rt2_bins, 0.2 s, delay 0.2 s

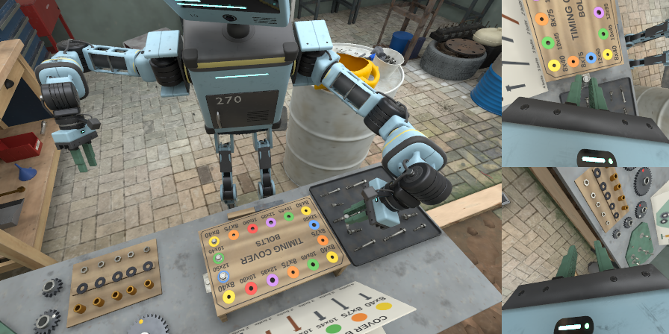R 344 -498 267, 43 0 -90, 89 -16 42, 33. L 580 254 222, -16 -47 -87, -98 20 7, 15. Base. Camera 886 -35 838, -64 5 -77, 10 99 -2

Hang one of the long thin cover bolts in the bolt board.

0 128 128 128 128 128 128 179 133 115 122 106 129 122 255 128 128 128
